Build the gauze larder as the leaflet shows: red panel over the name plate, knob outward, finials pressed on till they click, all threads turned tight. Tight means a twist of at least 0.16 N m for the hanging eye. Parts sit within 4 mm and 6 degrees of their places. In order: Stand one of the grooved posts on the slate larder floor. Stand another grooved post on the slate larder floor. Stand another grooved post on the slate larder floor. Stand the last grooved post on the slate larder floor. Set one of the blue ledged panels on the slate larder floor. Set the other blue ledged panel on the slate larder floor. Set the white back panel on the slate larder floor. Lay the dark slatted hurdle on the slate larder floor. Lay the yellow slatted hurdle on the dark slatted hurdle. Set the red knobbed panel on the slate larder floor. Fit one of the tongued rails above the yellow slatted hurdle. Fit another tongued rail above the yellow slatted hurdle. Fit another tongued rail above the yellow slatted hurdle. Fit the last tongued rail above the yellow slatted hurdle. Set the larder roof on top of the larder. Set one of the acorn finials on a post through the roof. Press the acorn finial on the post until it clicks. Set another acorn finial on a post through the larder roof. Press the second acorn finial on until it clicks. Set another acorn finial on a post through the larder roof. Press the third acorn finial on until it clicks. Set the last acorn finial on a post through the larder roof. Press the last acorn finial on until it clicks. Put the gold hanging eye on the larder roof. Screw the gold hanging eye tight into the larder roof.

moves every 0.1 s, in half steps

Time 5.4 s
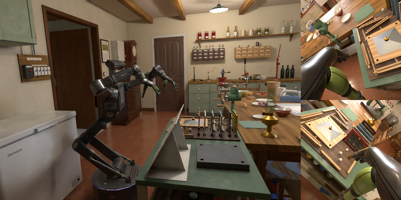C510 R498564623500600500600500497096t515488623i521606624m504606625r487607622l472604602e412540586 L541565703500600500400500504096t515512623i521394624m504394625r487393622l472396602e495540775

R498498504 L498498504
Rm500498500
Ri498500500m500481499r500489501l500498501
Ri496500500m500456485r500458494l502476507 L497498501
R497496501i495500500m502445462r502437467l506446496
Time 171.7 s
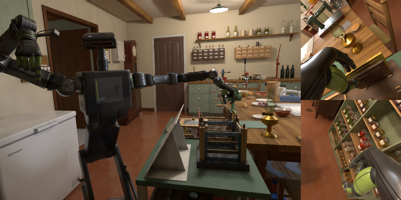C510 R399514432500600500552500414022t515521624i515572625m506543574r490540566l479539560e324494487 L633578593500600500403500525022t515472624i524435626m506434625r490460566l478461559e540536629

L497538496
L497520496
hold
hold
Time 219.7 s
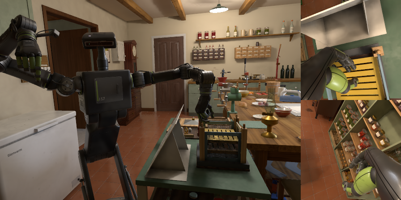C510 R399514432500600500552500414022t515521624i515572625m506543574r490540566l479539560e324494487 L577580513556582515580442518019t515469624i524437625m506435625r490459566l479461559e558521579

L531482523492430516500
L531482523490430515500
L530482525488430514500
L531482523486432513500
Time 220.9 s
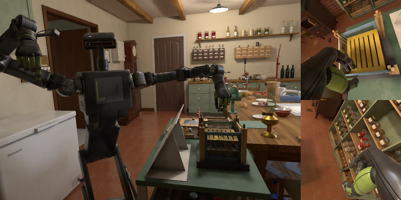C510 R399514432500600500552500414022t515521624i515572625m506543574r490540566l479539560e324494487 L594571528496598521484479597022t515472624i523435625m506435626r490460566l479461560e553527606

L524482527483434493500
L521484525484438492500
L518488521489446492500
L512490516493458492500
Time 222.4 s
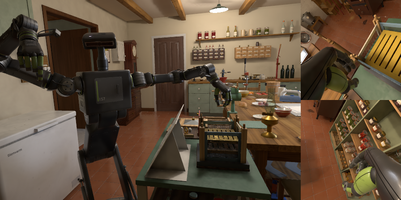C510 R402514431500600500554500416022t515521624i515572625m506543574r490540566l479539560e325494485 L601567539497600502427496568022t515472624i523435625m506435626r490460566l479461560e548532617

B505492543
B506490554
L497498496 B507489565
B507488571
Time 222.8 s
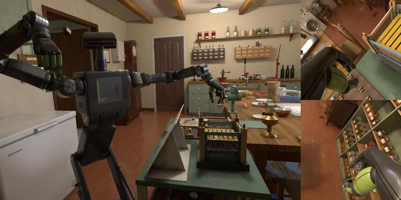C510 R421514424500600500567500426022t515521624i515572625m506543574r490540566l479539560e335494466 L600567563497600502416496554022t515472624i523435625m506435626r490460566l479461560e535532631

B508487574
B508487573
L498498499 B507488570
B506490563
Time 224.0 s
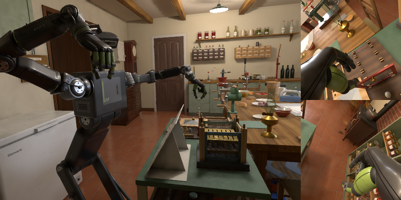C510 R460514421500600500587500451022t515521624i515572625m506543574r490540566l479539560e368494431 L586567609496600501403496526022t515472624i523435625m506435626r490460566l479461560e500532654

hold
L498522499
L499548502
L498568504
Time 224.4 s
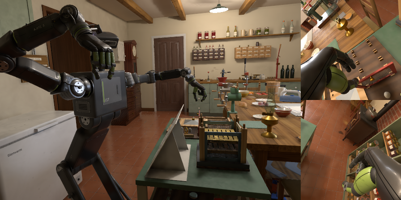C510 R460514420500600500587500451022t515521624i515572625m506543574r490540566l479539560e368494431 L586574609496600501403496526022t515472624i523435625m506435626r490460566l479461560e500532654

L498572504501498498500
L498564504
L499546502
L499522502
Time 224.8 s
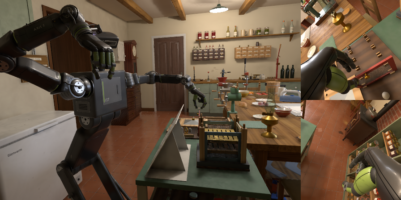C510 R460514420500600500587500451022t515521624i515572625m506543574r490540566l479539560e368494431 L586587609496600501403496525022t515472624i523435625m506435626r490460566l479461560e499533655

L498506499
hold
hold
L500520500498502499500
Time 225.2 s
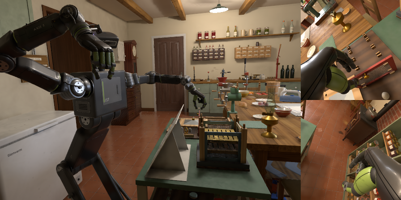C510 R460514420500600500587500451022t515521624i515572625m506543574r490540566l479539560e368494431 L586587609497600501403497525022t515472624i523435625m506435626r490460566l479461560e499533655

L502540501499502497500
L502548501
L502538501
L500522500
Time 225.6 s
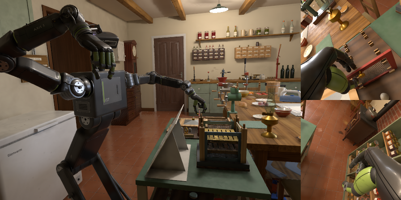C510 R460514420500600500587500451022t515521624i515572625m506543574r490540566l479539560e368494431 L587597610497600501403497526022t515472624i523435625m506435626r490460566l479461560e500533654

L498506499498500499500
hold
hold
Lt500495500i500504500m500506500
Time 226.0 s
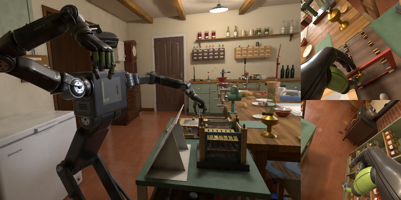C510 R460514420500600500587500451022t515521624i515572625m506543574r490540566l479539560e368494431 L587597609498600500403498526022t515472624i523435625m506435626r490460566l479461560e500533654

hold
Lt500495500i500504500m500506499
Lt500496500i500504500m500506499
Lt500496500i500504500m500505500
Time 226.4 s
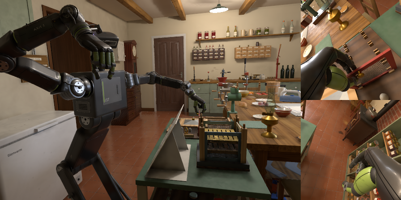C510 R460514420500600500587500451022t515521624i515572625m506543574r490540566l479539560e368494431 L587597609498600500403498526009t515466624i523440625m506443625r490460566l479461560e500533654

Lt500496500i500504500m500504500
Lt500496500i500505500m500505500
Lt499500500i500505500m500501500
Li500505500
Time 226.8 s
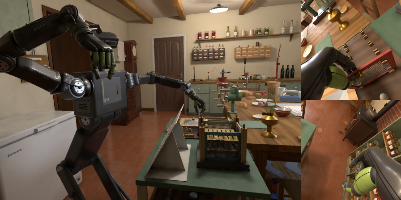C510 R460514420500600500587500451022t515521624i515572625m506543574r490540566l479539560e368494431 L587597609498600500403498526004t515465625i524445626m506445626r490460566l479461560e500533654

Lt500498499i500504500m500502499
Lt501492498i500501499m500504498r500500499l500500499
Lt501488496i499502498m500505497r500500497l500500497
Lt501485496i499504498m499506498l501500497
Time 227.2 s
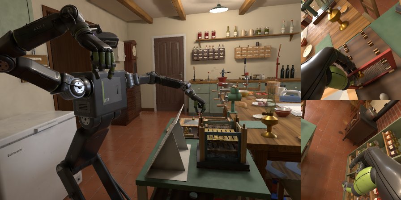C510 R460514420500600500587500451022t515521624i515572625m506543574r490540566l479539560e368494431 L587597609498600500403498526002t515463624i524446625m507446625r490460564l478461558e500533654

Lt501487496r500500497
Li499505498m499507497r500500497l501499498
Lt501489496l501500498
Lr500500497l500500498
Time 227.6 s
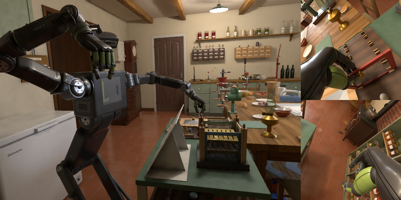C510 R460514420500600500587500451022t515521624i515572625m506543574r490540566l479539560e368494431 L587597609498600500403498526002t515463624i524446625m506446626r490460561l479460555e500533654

L500494500r500500497l500500498
L500474500
L498448499t501488496r500499497l500499498
L498428499
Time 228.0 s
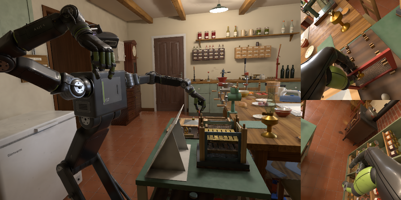C510 R460514420500600500587500451022t515521624i515572625m506543574r490540566l479539560e368494431 L587592609498600500403498526002t515463624i524446625m506446625r490460558l479460553e499533655

L496416498
L490400485r499499499l500499499
L477390470
L455410440503500499500
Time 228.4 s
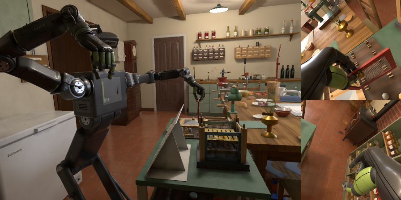C510 R460514420500600500587500451022t515521624i515572625m506543574r490540566l479539560e368494431 L584572607498600500403498526002t515463624i524446625m506447625r490458557l478459552e499532655

L434438411r500499499l500500499
L424454396
L424460392502498501500
L430462388503498499500
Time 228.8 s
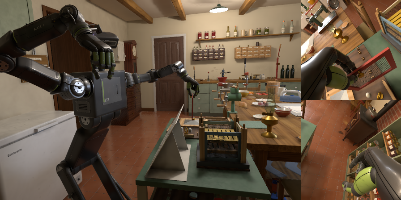C510 R460514420500600500587500451022t515521624i515572625m506543574r490540566l479539560e368494431 L568560583499600502403499525002t515463624i524446625m506447625r490457556l478459551e502530653

L438462381e559458452
L454462378e569442435
L467458374501498498500e575432415
L483460373503498499500e574434399
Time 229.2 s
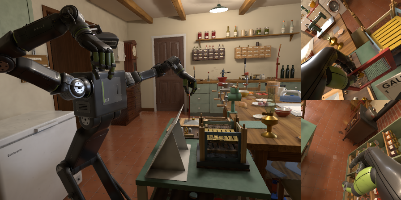C510 R460514420500600500587500451022t515521624i515572625m506543574r490540566l479539560e368494431 L559553561500600503403500524002t515463624i524446625m506447625r490457556l478459551e517519639

L497458369e568436384
L512462371500500500500e556444378
L520464373501500498500e543452376
L524464379e531458378
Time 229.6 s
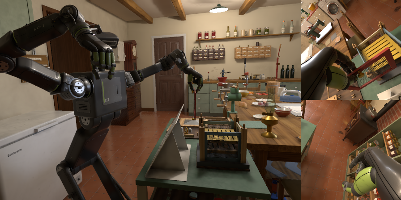C510 R460514420500600500587500451022t515521624i515572625m506543574r490540566l479539560e368494431 L561545533500600504403499523002t515463624i524446625m506447625r490457556l478459551e529507613

L521466391
L517472416499500497500
L512482443
L505490473
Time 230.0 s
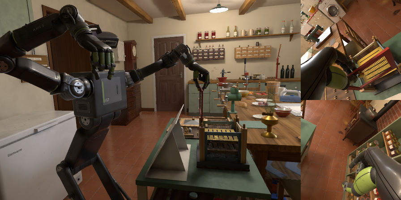C510 R460514420500600500587500451022t515521624i515572625m506543574r490540566l479539560e368494431 L565540512501600505403500523002t515463624i524446625m506447625r490457556l478459551e532502594

hold
L502496505
hold
L501500503
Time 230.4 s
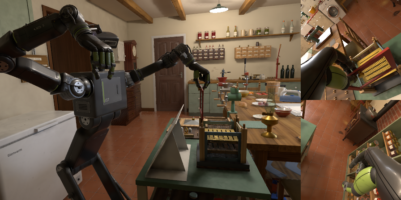C510 R460514420500600500587500451022t515521624i515572625m506543574r490540566l479539560e368494431 L565539512502600505403500523002t515463624i524446625m506447625r490457556l478459551e532501593

L503508504500504500500
L505516507500508500500
L504520509
L501520507500504500500
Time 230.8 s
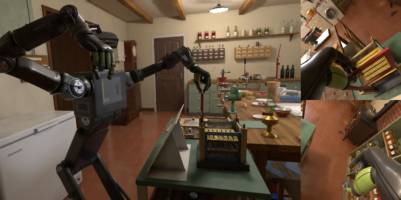C510 R460514420500600500587500451022t515521624i515572625m506543574r490540566l479539560e368494431 L566543513502600505404500527002t515463624i524446625m506447625r490457556l478459551e532503594

L500520504
L498516504
L498508504
hold
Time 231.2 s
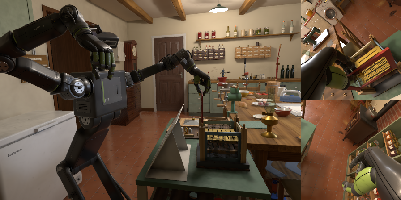C510 R460514420500600500587500451022t515521624i515572625m506543574r490540566l479539560e368494431 L566546513502600505404500528002t515463624i524446625m506447625r490457556l478459551e533505595

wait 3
L500498504
hold
L500498504
hold
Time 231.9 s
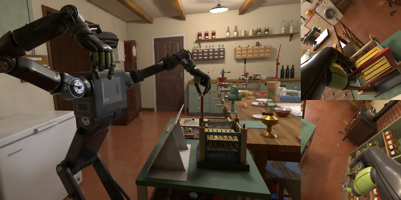C510 R460514420500600500587500451022t515521624i515572625m506543574r490540566l479539560e368494431 L567546513502600505404500528002t515463624i524446625m506447625r490457556l478459551e533505595

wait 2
L497500501i498506498r500499500
L498502499
L498502499
hold
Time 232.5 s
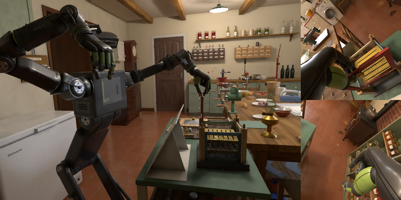C510 R460514420500600500587500451022t515521624i515572625m506543574r490540566l479539560e368494431 L566547513502600505404500528002t515463624i523446625m506447625r490457556l478459551e533506595

hold
hold
L497496501
L497496501500502500500
L497496501
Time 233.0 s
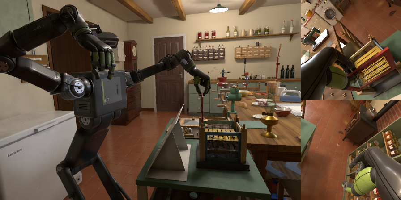C510 R460514420500600500587500451022t515521624i515572625m506543574r490540566l479539560e368494431 L566547513502600505404500528002t515463624i523446625m506447625r490457556l478459551e533505594

hold
hold
L497500501
L498504499
L499508497
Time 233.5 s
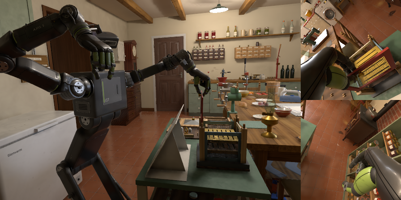C510 R460514420500600500587500451022t515521624i515572625m506543574r490540566l479539560e368494431 L566547512502600505404500528002t515463624i523446625m506447625r490457556l478459551e533506594

L498508499
hold
hold
hold
L500498504498500499500
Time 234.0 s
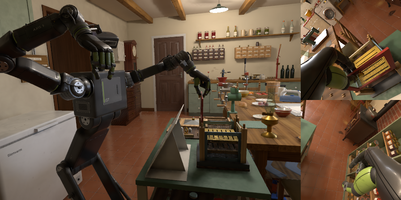C510 R460514420500600500587500451022t515521624i515572625m506543574r490540566l479539560e368494431 L566549512502600505404500528002t515463624i523446625m506447625r490457556l478459551e534506594

L501498507496500500500
L502500508495500502500
L500500509
L499498506497500501500
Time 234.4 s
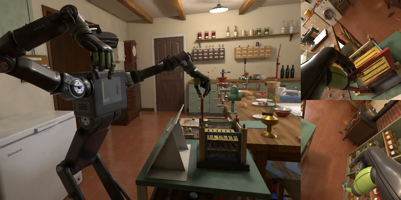C510 R460514420500600500587500451022t515521624i515572625m506543574r490540566l479539560e368494431 L566549512501600502404500528002t515463624i523446625m506447625r490457556l478459551e534507596

hold
hold
hold
L499502502
